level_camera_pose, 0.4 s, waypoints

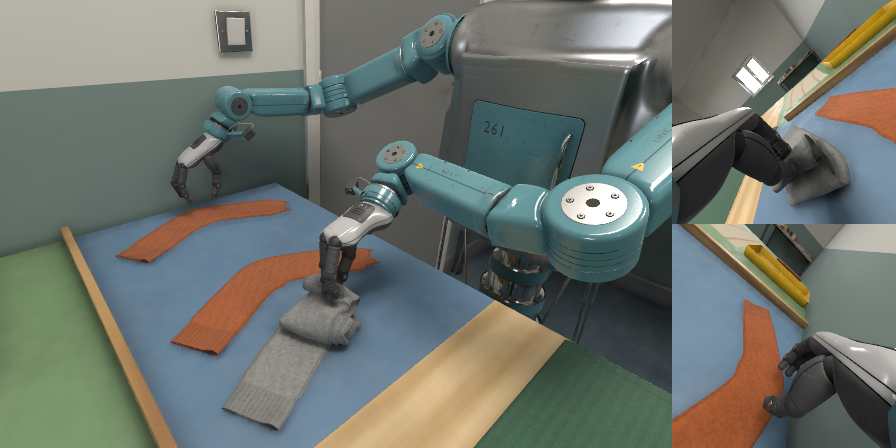R -311 360 820, 0 100 0, -85 0 -53, 44, tips 15 17 124, 21 76 125, 4 76 125. L -3 352 458, -22 93 -29, 56 36 75, 1, tips 15 -32 124, 20 -48 125, 4 -47 126. Base. Camera 1216, 1 47 88, 100 -2 0
R422590455500600500415500447044t500500500i500500500m500500500 L499588365478593471556536575001t500500500i500500500m500500500 B500500500

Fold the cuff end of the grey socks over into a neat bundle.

Rt500499500 L500591366477593470556538574044t500515500i500471500m500472500
